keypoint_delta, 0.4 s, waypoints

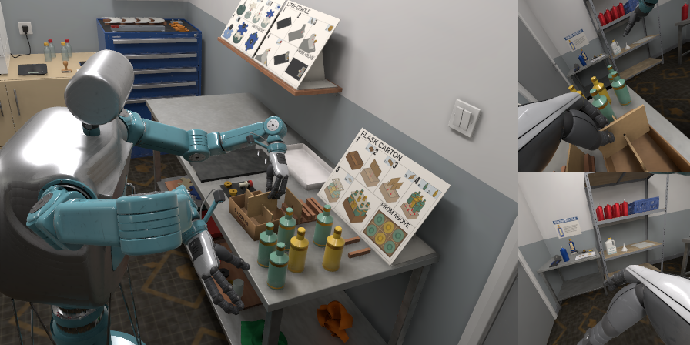R 16 651 668, 78 61 -9, -11 0 -99, 96, tips 15 -12 123, 21 106 124, 4 106 125. L 100 753 1189, -22 95 -20, -49 7 87, 0, tips 15 -41 125, 21 -55 126, 4 -55 126. Base. Camera 872, 4 49 87, 100 -8 0

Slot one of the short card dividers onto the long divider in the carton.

L507505502493497496493497496t501489496i499508497m500505498
